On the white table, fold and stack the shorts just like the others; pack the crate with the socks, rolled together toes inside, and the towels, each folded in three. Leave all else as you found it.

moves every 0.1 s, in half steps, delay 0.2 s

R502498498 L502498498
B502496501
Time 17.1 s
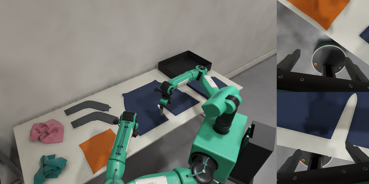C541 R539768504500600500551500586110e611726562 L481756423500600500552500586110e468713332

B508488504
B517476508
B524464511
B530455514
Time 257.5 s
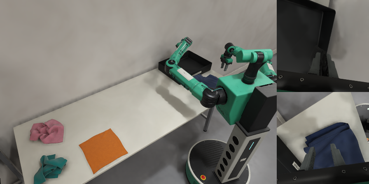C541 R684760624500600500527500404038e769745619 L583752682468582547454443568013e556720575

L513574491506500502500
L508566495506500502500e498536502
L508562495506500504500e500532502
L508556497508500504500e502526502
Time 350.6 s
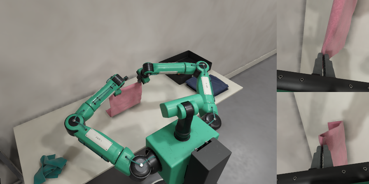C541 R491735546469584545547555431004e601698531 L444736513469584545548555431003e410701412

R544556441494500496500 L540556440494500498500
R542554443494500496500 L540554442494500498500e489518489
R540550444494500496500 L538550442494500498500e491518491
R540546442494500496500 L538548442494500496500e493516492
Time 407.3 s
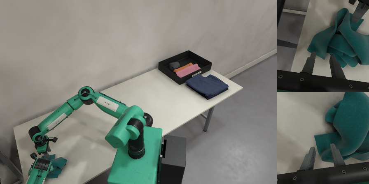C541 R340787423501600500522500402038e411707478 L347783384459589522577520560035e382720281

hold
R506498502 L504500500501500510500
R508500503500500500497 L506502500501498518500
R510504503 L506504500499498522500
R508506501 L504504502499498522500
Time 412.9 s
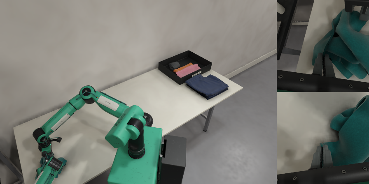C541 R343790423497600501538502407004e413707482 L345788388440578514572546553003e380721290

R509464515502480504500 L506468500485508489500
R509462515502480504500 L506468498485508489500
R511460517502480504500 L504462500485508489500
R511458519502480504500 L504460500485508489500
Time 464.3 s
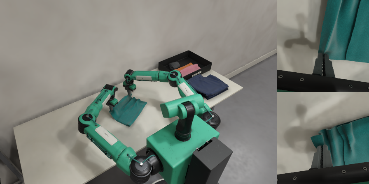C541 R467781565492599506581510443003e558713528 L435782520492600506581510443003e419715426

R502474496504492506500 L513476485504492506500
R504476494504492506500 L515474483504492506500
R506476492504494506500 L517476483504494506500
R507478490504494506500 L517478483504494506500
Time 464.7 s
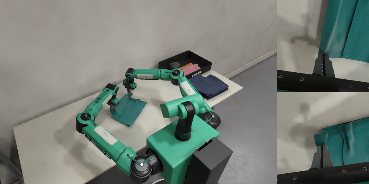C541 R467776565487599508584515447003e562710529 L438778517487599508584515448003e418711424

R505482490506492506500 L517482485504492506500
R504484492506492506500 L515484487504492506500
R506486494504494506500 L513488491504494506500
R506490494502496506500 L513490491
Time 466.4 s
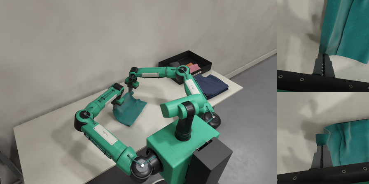C541 R470770562478597512586525454003e572706531 L444771513478597512586525455003e418704422

R508480495502500502500 L508480495
R510478493502500502500 L512478493502500502500
R512476493502500504500 L516474493
R516472493 L516472493502498504500
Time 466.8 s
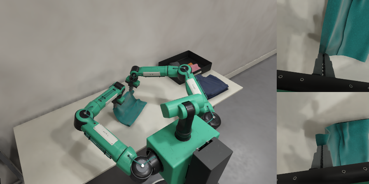C541 R471767562477597513585526455003e574704531 L445768512477597512585526455003e419703422

R519470491e518482497 L519470491
R519468489502498502500 L521470489502500504500
R519466487 L521468487
R521466487502500504500 L521466487e508478499
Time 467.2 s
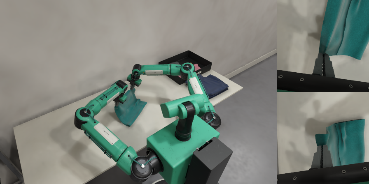C541 R475761560475596513585528455003e579701531 L449763511475596513585528456002e420699422

R521464485 L519464485502500502500
R519466485502500502500 L517466485
R511478489 L509478489
hold
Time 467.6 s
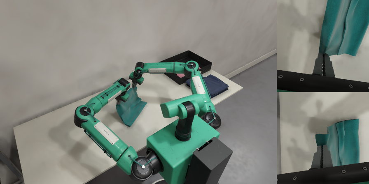C541 R479754558473595514584530455003e585697531 L453756509473595515584531456002e421694421

hold
hold
L502498498500500502500
L502496496
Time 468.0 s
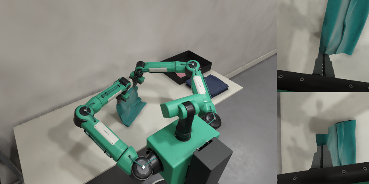C541 R479753557473595514584530455003e586695531 L453755508473595514584530456002e421693420

hold
hold
hold
hold
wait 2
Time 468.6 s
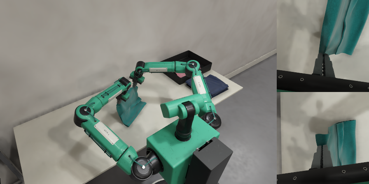C541 R480753557473595515584531455003e586695531 L454754508473595514584531456002e421693420

R504490496500500502500 L502492496
R508484497502500502500 L506484496502502502500
R510476493502502504500 L508478495
R511474489 L508474493502502502500
R513468487502504502500 L507468488502502504500
R513462485504506504500 L507462484502506504500
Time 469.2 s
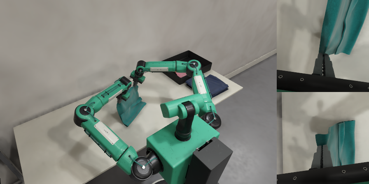C541 R481750556471595515583532455003e589694530 L455751507472595515583532455002e422691420

R515454479504506504500 L507454480504508504500
R518446473502506504500 L509446479504508504500e503472482
R520442469502508504500 L510442477502506504500e505468480
R524438467504508504500 L510440475502506504500e505470480
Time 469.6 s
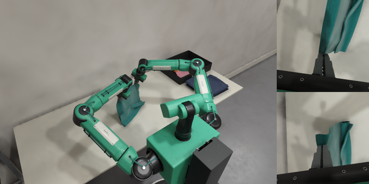C541 R483743554470594518581535453003e593691529 L456745505470594518581535453002e422688417

R524438465504506504500 L510440473502508504500
R524440463502506504500e523468483 L510440471502508504500
R524446463502508504500 L512444471502506504500
R526450462504508504500 L512450471502506506500
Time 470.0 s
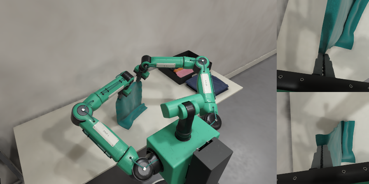C541 R489729546468592521577539449003e601683526 L458731500469592522577538449002e422680411

R526454462504508502500 L512454471502508504500
R529456460502510502500 L512456471502510504500
R529458456502512502500 L512458469504512504500
R531458452504512502500 L514460467504512504500e498482472
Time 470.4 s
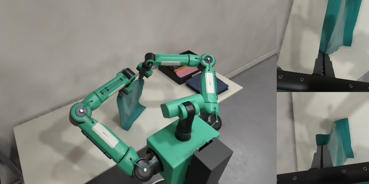C541 R494720539467591525573542445003e606678522 L461721494467591525573541445002e423676406

R533458450504512502500 L514460465502512502500e498482472
R533460450502512504500 L516460465502512502500
R533464450502510504500 L516462465502512502500
R533466450502510502500e521476477 L514466465502510504500
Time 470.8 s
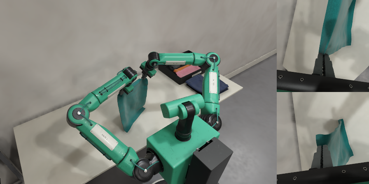C541 R501711529467590530567544440003e612673518 L463713488468590529567544440002e422672400

R533470450502512502500 L514470465502510504500
R531474452504512502500 L516474465504512504500
R529480454504512502500 L516478469504512502500
R527484458502510502500 L514484471502510502500
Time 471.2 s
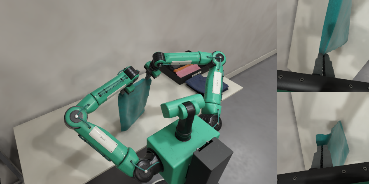C541 R507706520468589533562546436003e617669515 L466707482468589533562546437002e422670396

R526488462502508502500 L514490473502508502500
R524490465502506500500e513486485 L514492473502506502500
R524492465500506500500e511486485 L514494473500506502500
R522492465500506500500 L514494473
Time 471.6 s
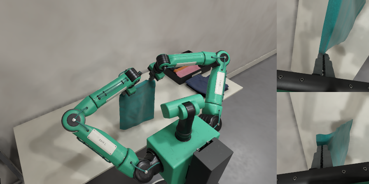C541 R512702512468587537556549433003e620666511 L469703476469587537556549433002e421670392

R520494465500506500500 L514494473500504500500
R520494469502506500500 L514494475500506500500e499496484
R518496469 L512496477500506500500
R518496469500504500500 L513496477502504502500
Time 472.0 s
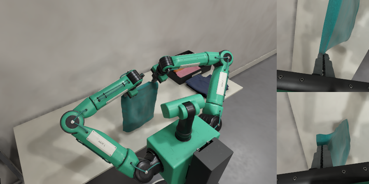C541 R517701505470587539553549431003e623664508 L472703471470587539554549432002e420669389

R518496471500506500500 L513496479502504502500
R515498477 L511496481500504502500
R509498485500504500500 L507498486500504500500
R504498494500502500500
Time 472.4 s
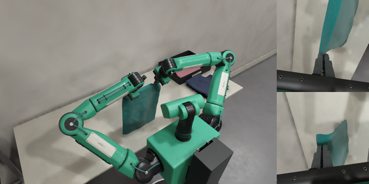C541 R521701498471587541551550430003e625662506 L475702466471587541551550430002e420668386

hold
hold
hold
hold
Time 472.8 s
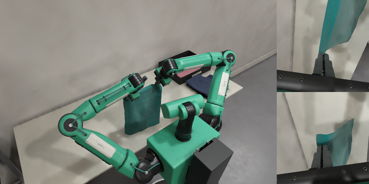C541 R521701497471587541550550429003e625662506 L475702465472587541550550429002e420668385

hold
L500498496
hold
hold
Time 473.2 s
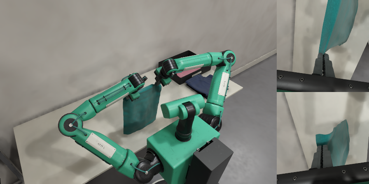C541 R522701497471587541550550429003e625662506 L476702465472587541550550429002e420668385

hold
hold
hold
hold
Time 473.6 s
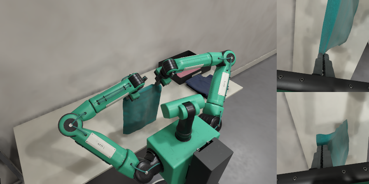C541 R522701497471587541550550429003e625662506 L475702465472587541550550429002e420668385

hold
hold
hold
hold
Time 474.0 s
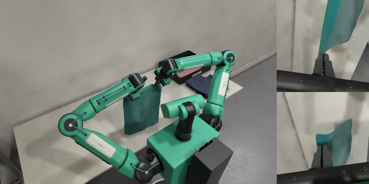C541 R522701497471587541550550429003e625662506 L475702465472587541550550429002e420668385

hold
hold
hold
hold
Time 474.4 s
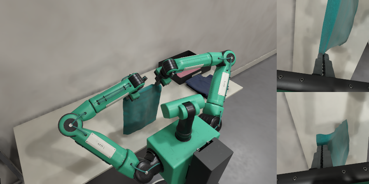C541 R522701497471587541550550429003e625662506 L475702465472587541550550429002e420668385

hold
hold
hold
hold
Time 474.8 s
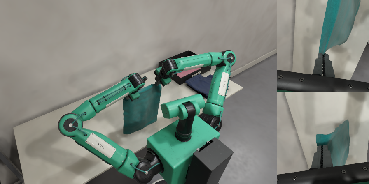C541 R522701497471587541550550429003e625662506 L475702465472587541550550429002e420668385

hold
hold
hold
hold
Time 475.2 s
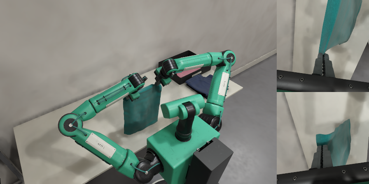C541 R522701497471587541550550429003e625662506 L475702465472587541550550429002e420668385

hold
hold
hold
hold
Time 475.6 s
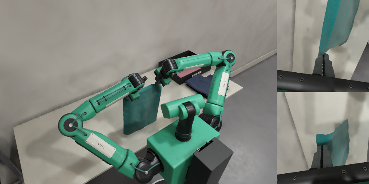C541 R522701497471587541550550429003e625662506 L475702465472587541550550429002e420668385

hold
hold
hold
hold
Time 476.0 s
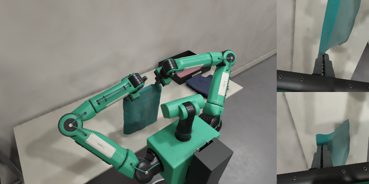C541 R522701497471587541550550429003e625662506 L475702465472587541550550429002e420668385

hold
hold
hold
hold
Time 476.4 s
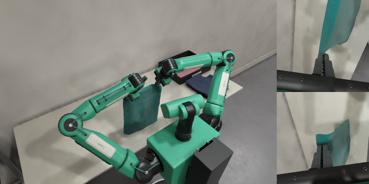C541 R522701497471587541550550429003e625662506 L475702465472587541550550429002e420668385

hold
hold
hold
hold
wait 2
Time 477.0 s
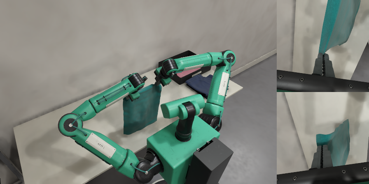C541 R522701497471587541550550429003e625662506 L475702465472587541550550429002e420668385

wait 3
R500504498 L500504500
R498512500 L498510502
R496516506e496500502 L496516506
R493518510 L494520508
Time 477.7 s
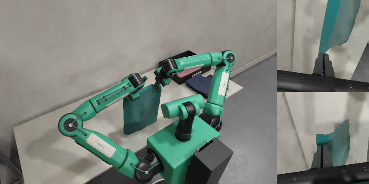C541 R521702497471587541550550429003e625662506 L475703465471587541550550429002e420668385

R493520512500500500500 L491522511498500500500
R491526513498500500500 L487524513
R487530519498500498500 L485528521498500498500
R482532525498500498500 L480532525498500498500
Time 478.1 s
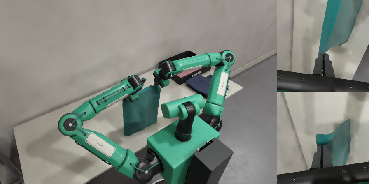C541 R519707500472587540550549429003e624663508 L473708468472587540550549429002e418671388

R478534529498500498500 L478534529496500500500e491518515
R478534531496500498500 L476536531496500500500e491520515
R478536533 L476536533e491522517
R478536533498502500500 L476536533498500498500e489526517
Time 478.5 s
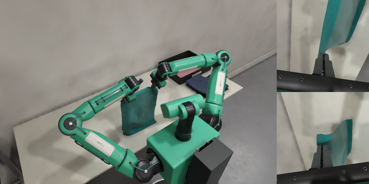C541 R515713506473588539551547428003e621665510 L469714474473588538551547428002e417674390

R478536533496502498500 L476536531496500498500e489526519
R478538531494500496500 L476538531494500496500e491526519
R478538533494500496500 L476540533494500496500
R478540533494500496500 L476540533494502498500
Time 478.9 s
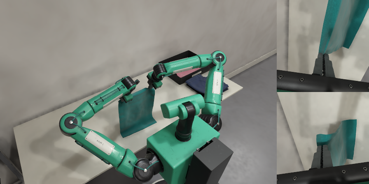C541 R510722514475590535552543426003e614669515 L464723482475590535552543427002e415680395

R476540535494500496500e469516518 L474540534496500498500
R476540535496500498500 L474540534494500496500
R474540536496500498500 L474542534494500496500
R476542537494500496500 L474542536494500498500
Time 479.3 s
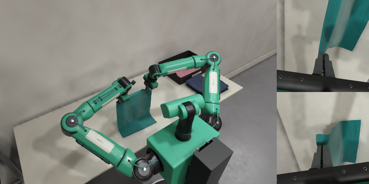C541 R505730521478592532553539425003e610672518 L459731489477592532553539425002e414684398

R476542539494500496500 L472542536494500498500
R476542537494502496500 L472540536494500496500
R474540536494502496500 L474540534494500496500
R474540536494500496500 L474540534494500496500e502524526
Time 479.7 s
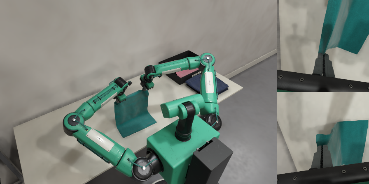C541 R499740530481594528554534423003e602678523 L453741498480594527554534423002e413692405

R476540537494500496500 L474540534494500496500e504524526
R476542537494500496500 L472540536494500496500e504528528
R476542539492500496500 L472542536492500496500e506532532
R474542538492500496500 L472542536492500496500e508532535
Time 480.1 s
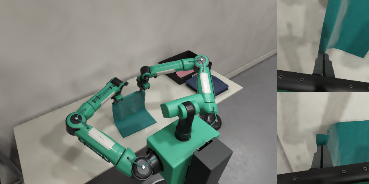C541 R494748537483596524555529422003e597682526 L448749505483596524555529422002e413695409

R476544539492500494500 L474544536492500496500e510532533
R476542537492500494500 L474542536492500496500e512532533
R476540537492500494500 L472538534492500496500e514532535
R476536535492500496500 L474536532492500496500e516532537
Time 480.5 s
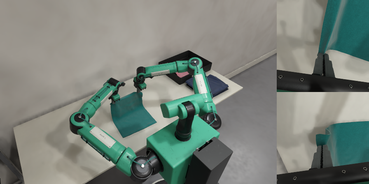C541 R488757545487598518556522420003e589688528 L442759513487597518556522420002e415701415

R478532533492500496500 L476532531492500494500e518530537
R480528531494500496500 L478530529492498494500
R482526529494500494500 L478524527492498496500
R482522527494500494500 L478522525494500498500
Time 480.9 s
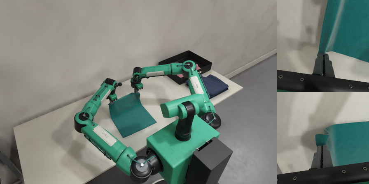C541 R482766554491599512557515419003e578697530 L436767521492599512557514419002e418709424

R484520527494500496500 L480518525494500498500
R484518525494500496500 L481518523494500496500
R487516523494502496500 L483516521494500496500
R487514521494502496500 L483514519494500496500
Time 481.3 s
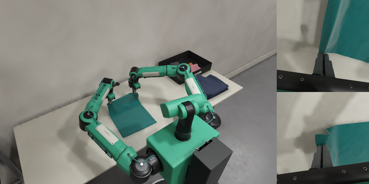C541 R478771559494600507558509419003e571702530 L432772527495600507557509418002e423713431

R489510519496500496500 L485512517494500498500
R491506515496500496500 L487506513494500498500
R493502514496500496500 L489502509494500498500
R495500510496500496500 L494500508496498498500
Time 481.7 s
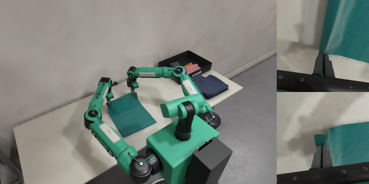C541 R475774564497600504557505418003e564707529 L429775532498600503557504418002e428717436

R496500508496500496500 L494500504496498498500
R498498506496500498500 L496498502496500498500
hold
L498496498
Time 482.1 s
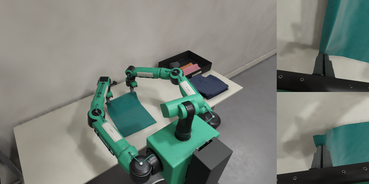C541 R473775566500600500558501418003e559709528 L428776534500600500558501418002e431719440

hold
hold
R506494494504502502500 L501496492504500502500
R509494489508502504500 L505494488508502506500
R513492483512502507500 L507492484509502509500e478486475
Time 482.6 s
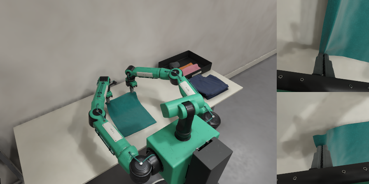C541 R473775566499600500558501418003e560709528 L428776534500600501557501418002e431719439

R515492479512502507500 L507492482510502507500e478486473
R515494477510504507500e528478504 L507494480510502507500
R515496477510504507500 L509496479512502507500
R518496473512502507500 L512496477513502509500
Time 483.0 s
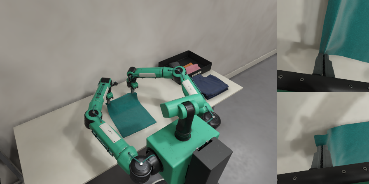C541 R476774562495600508556510418003e568704529 L429775531495600508556509418002e425715433

R522498469513502509500 L514498473513502509500
R524502465515502509500 L518502469513502509500
R524504463515504509500 L520506467513502509500
R524508461513504509500 L518510465513504511500
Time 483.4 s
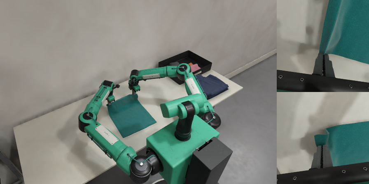C541 R478775558490598515554518418003e574700530 L431776527490598516554519418002e420714427

R524510461513502509500 L520512465515504509500
R524512463513502509500 L520512467515502509500e480492467
R524512465515502509500e516482495 L518512469515502509500e484494473
R522514467515502509500 L518514469513502509500
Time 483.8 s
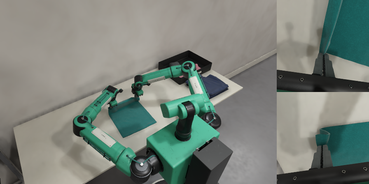C541 R484777550483595527551531420003e583696530 L436779520484595527550532420002e413712418

R520516469513502509500 L516516471513500509500
R518520471513500509500e512514507 L516520473515500511500
R518524473515500509500e515530513 L516524473515500511500
R516526475515500511500 L516524475513500509500
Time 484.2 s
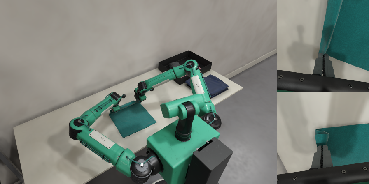C541 R488781543478590536548543423003e586694530 L440783514478590537547543423002e410712413

R515524477515500511500 L513524477513500509500
R513524479515500509500 L511524479515500509500
R511522481514502507500 L509524479515500509500
R511520485512502507500 L509522483511498509500
